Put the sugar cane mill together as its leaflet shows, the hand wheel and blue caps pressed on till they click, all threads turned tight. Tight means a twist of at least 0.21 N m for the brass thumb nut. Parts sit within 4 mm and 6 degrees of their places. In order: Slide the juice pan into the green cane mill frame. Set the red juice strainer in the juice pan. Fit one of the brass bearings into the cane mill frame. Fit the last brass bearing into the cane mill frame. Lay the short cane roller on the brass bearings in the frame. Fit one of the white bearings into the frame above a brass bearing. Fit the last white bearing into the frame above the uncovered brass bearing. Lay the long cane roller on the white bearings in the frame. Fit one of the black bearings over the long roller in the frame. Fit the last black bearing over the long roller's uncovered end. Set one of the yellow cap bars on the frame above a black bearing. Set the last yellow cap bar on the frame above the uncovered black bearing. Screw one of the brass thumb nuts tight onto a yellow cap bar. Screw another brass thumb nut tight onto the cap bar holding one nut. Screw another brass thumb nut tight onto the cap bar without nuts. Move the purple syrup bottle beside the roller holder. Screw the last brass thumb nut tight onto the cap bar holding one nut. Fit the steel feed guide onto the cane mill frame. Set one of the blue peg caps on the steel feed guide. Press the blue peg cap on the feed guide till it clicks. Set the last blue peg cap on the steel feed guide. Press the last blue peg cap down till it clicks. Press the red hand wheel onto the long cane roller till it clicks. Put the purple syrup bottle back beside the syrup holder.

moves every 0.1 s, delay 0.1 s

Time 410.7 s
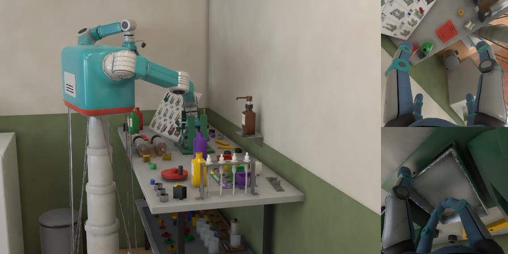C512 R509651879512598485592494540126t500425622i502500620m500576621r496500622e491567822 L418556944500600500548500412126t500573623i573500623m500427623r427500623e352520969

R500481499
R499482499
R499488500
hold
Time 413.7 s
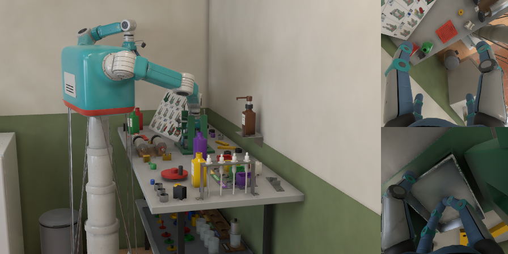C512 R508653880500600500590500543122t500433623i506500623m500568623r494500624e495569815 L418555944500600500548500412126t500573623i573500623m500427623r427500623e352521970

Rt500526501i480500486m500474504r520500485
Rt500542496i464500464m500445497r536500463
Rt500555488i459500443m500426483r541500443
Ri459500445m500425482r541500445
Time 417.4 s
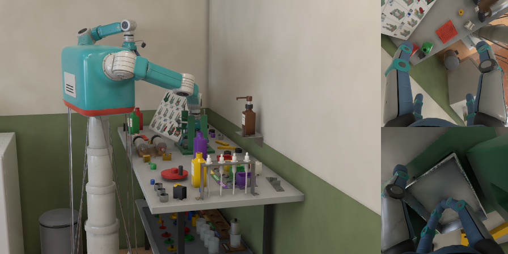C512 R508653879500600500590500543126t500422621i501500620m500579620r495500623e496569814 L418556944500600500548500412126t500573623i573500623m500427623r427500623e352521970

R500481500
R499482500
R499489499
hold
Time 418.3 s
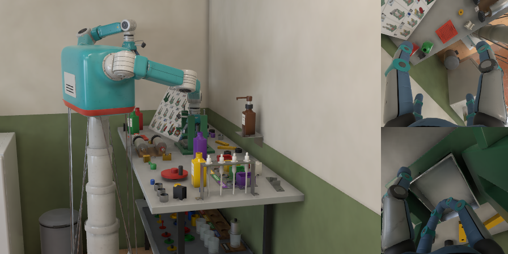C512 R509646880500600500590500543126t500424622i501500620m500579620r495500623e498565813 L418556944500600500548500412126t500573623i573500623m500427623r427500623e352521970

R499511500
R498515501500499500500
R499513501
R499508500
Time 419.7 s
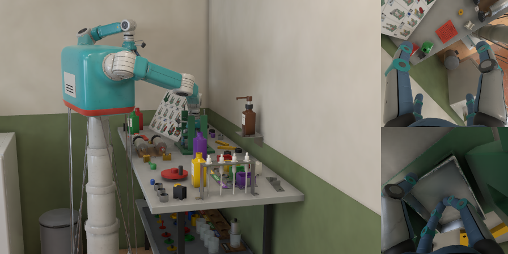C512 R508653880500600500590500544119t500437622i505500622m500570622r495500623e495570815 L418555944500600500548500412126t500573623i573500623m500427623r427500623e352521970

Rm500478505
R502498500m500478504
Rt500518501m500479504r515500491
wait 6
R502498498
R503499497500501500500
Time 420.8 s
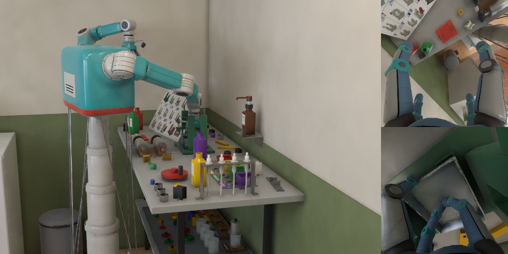C512 R508653880500600500590500544118t500438622i504500622m500570623r495500623e496569815 L418555944500600500548500412126t500573623i573500623m500427623r427500623e352521970

R503499496
R503499496500501499500
R503500497
R502501498
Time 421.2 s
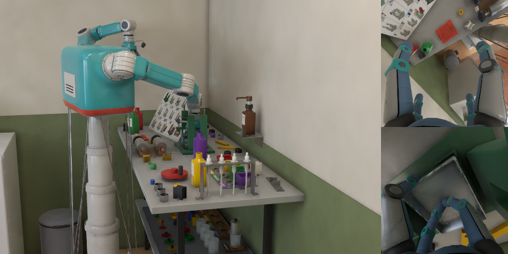C512 R508653879500600500590500543118t500438622i504500622m500569623r495500623e496570814 L418555944500600500548500412126t500573623i573500623m500427623r427500623e352521970

R502501499
hold
hold
R503499498
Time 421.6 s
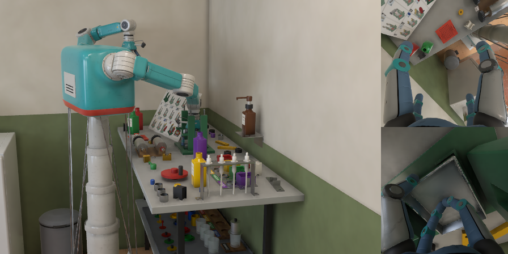C512 R508653879500600500591500542118t500438622i504500622m500569623r495500623e496570814 L418555944500600500548500412126t500573623i573500623m500427623r427500623e352521970

Rt500497500i486500491m500503499
Rt500504502m500505498
Rm500505498
Rt500504503
Rt500504503m500502500
hold
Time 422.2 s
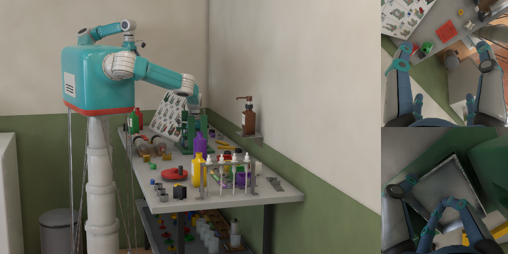C512 R508653879500600500591500542125t500435623i504500622m500574621r495500623e496570814 L418555944500600500548500412126t500573623i573500623m500427623r427500623e352521970

Rt500503502
Rt500501501m500501500
Rt500498500m500502499
Rt500495499
Rt500492497m500502499
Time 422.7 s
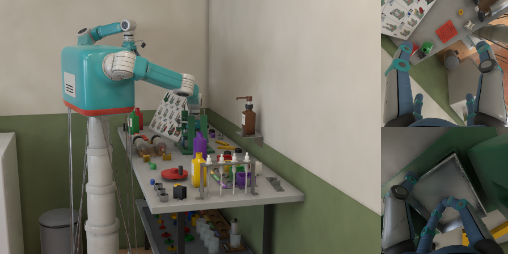C512 R509653879500600500591500542126t500432624i504500622m500576621r495500623e496570814 L418555944500600500548500412126t500573623i573500623m500427623r427500623e352521970

Rt500490496m500501500
hold
R499498500t500494498m500501500
R499492500t500500501e503492500
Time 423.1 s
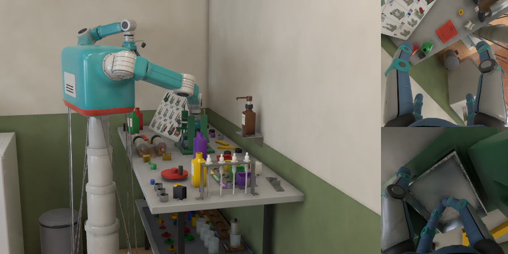C512 R509654879500600500591500542126t500422620i504500622m500578620r495500623e496570814 L418555944500600500548500412126t500573623i573500623m500427623r427500623e352521970

R499484500t500502502
R499481500t500504502
R499482499
R499488500
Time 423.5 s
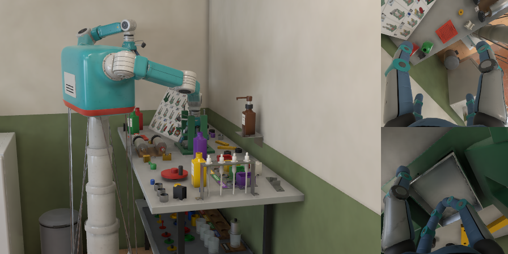C512 R509648879500600500591500542126t500424622i504500622m500578620r495500623e499565813 L418555944500600500548500412126t500573623i573500623m500427623r427500623e352521970

R500495500
hold
hold
Lt500495500i496500500m500503500r504500500
Lt500488503m500511503
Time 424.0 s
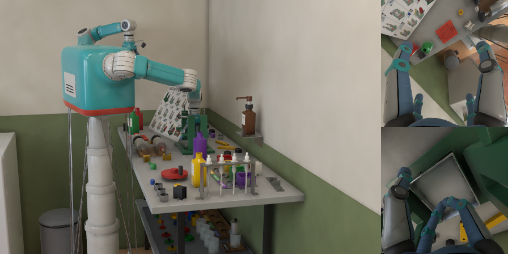C512 R509646879500600500591500542126t500425622i504500622m500578620r495500623e499564813 L418555944500600500548500412126t500572623i572500623m500428623r428500623e352521970

Lt500467506i496500500m500525506r504500500
Lt500460504m500525505
Lt500467501m500525503
Lt500480497m500525500
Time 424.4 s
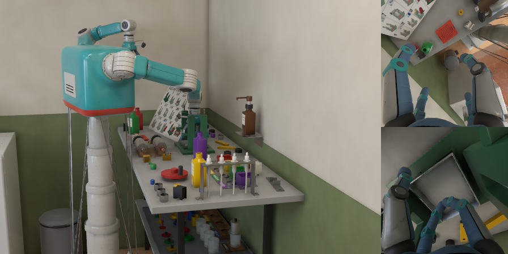C512 R509646879500600500591500542126t500425622i504500622m500578620r495500623e499564813 L418556944500600500548500412067t500533628i568500623m500453629r432500623e352521970

Lt500488496m500523498
Lt500491496m500518497
Lt500495497m500512496
Lm500508496
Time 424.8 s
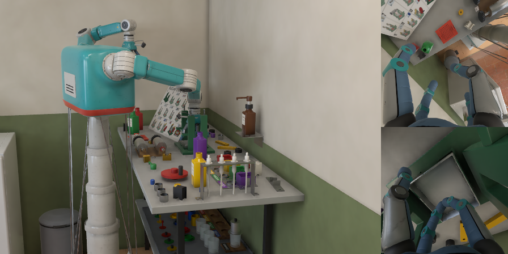C512 R509646879500600500591500542126t500425622i504500622m500578620r495500623e499564813 L418556944500600500548500412030t500520624i568500623m500476625r432500623e352521970

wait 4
L499498499
hold
L498498499
hold
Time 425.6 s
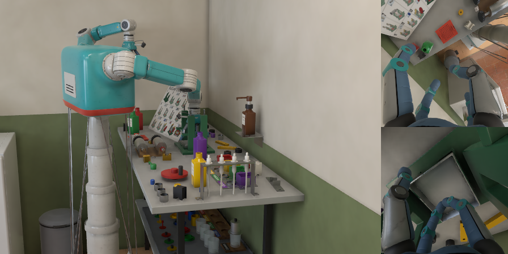C512 R509646879500600500591500542126t500425622i504500622m500578620r495500623e499564813 L418555944500600500548500412027t500520623i568500623m500480623r432500623e352521969

hold
hold
R499489500
R499477500
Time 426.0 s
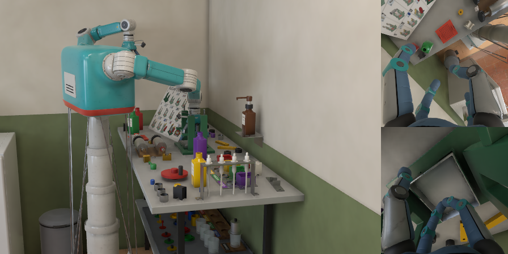C512 R509645879500600500591500542126t500425622i504500622m500578620r495500623e499564812 L417555944500600500548500412027t500520623i568500623m500480623r432500623e352521969

R500461500
R500448499
R500440499e511464491
R499438500e508463494
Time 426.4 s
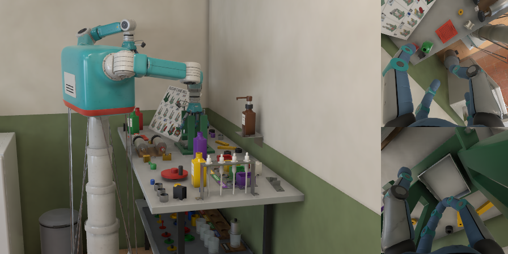C512 R509625879500600500591500542126t500425622i504500622m500578620r495500623e504552809 L417555944500600500548500412027t500520623i568500623m500480623r432500623e352521969

R499437500e505463495
R499437500
R500437500
R500438499
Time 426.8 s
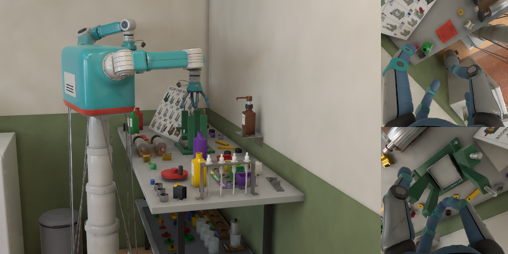C512 R509598879500600500591500542126t500425622i504500622m500578620r495500623e505536807 L417555943500600500548500412027t500520623i568500623m500480623r432500623e352520969

R500437500
R500436500e494466501
R499438500e491465502
R499437500
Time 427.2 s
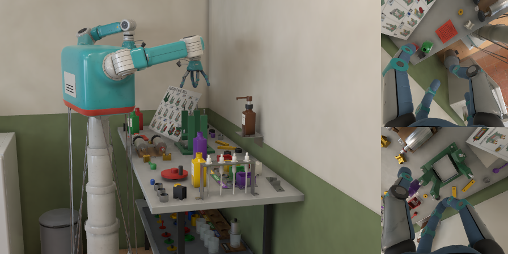C512 R509571879500600500591500542126t500425622i504500622m500578620r495500623e503522806 L417555944500600500548500412027t500520623i568500623m500480623r432500623e352520969

R499438499
R499441497
R499450488
R498460477
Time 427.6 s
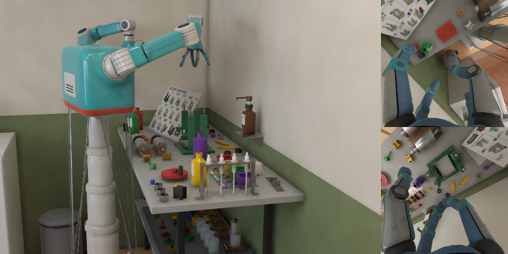C512 R508546877500600500591500542126t500425622i504500622m500578620r495500623e499511807 L417555944500600500548500412027t500520623i568500623m500480623r432500623e352520969

R497476460
R496489447e514491447
R495496439e514496439
R494498438e510500439
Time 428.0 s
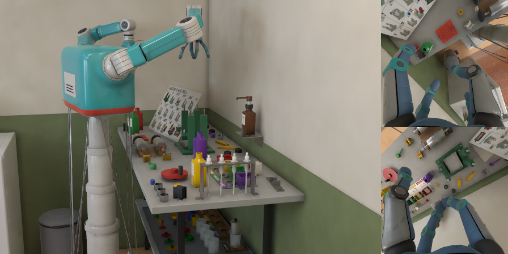C512 R507540856500600500591499542126t500425622i504500622m500578620r495500623e504507786 L418555943500600500548500412027t500520623i568500623m500480623r432500623e352520969

R493499439e505503440
R494499439e499503440
R494499438
R494499438
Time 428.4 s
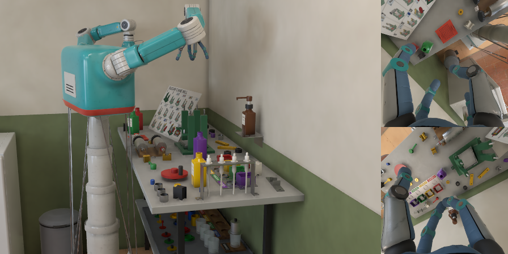C512 R505540830500600500591500542126t500425622i504500622m500578620r495500623e504508760 L417555944500600500548500412027t500520623i568500623m500480623r432500623e352520969

R494499438
R494499439
R495498441
R495498446
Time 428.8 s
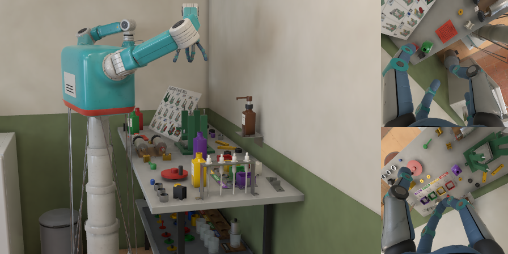C512 R503540803500600500591499542126t500425622i504500622m500578620r495500623e495511735 L417555943500600500548500412027t500520623i568500623m500480623r432500623e352520969

R496499459
R497499473
R498499487
R499498496
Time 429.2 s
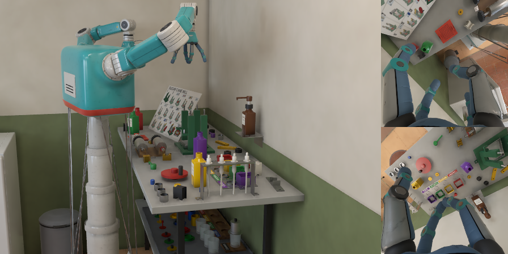C512 R501540790500600500591500542126t500425622i504500622m500578620r495500623e487512724 L417555943500600500548500412027t500520623i568500623m500480623r432500623e352520969

L500499500
hold
R500499500
R500503500e501504500 L499502500e501506501
R500509500e503513501 L500508500e503516502
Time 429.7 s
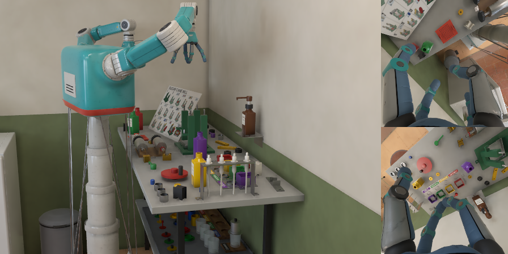C512 R502540790500600500591500542126t500425622i504500622m500578620r495500623e487513724 L417555943500600500548500412027t500520623i568500623m500480623r432500623e352521970

R500515500e504523502 L500515500e504524503
R500521500e505528501 L500521500e503529503
R499525499e503528500 L500525500e502529503
R499523499e503526500 L499524499e502527502
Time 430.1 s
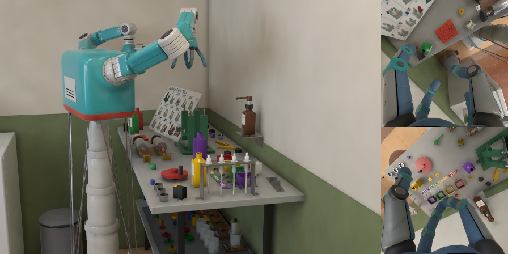C512 R502549790500600500591500542126t500425622i504500622m500578620r495500623e488524724 L418563944500600500548500412027t500520623i568500623m500480623r432500623e354533971

R499520500e503524501 L499520499e502524501
R500519500e503523501 L499518500e502523501
R500518500e502522501 L499517500e502523501
R499517500e502522501 L500517500e502524501
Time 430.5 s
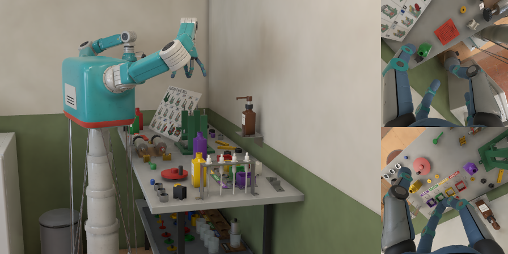C512 R502558790500600500591500542126t500425622i504500622m500578620r495500623e489534724 L418573944500600500548500412027t500520623i568500623m500480623r432500623e354543971

R499519500e503524501 L500520499e503525501
R500519499e503524501 L499519499e502525502
R500519499e503523501 L499519500e502524501
R499517499e502522501 L499517500e502523501
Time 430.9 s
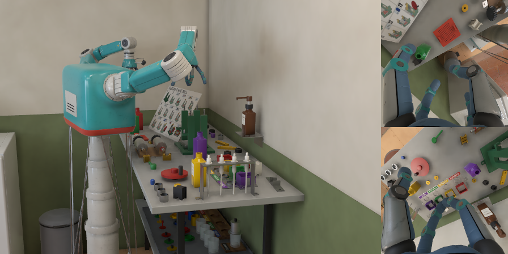C512 R502567790500600500591500542126t500425622i504500622m500578620r495500623e491544725 L418582943500600500548500412027t500520623i568500623m500480623r432500623e355554972

R499518500e503524502 L499518500e503525501
R499516500e504525503 L500516500e505526502
R499511500e505521504 L500511500e506522502
Re504511503 Le504512502
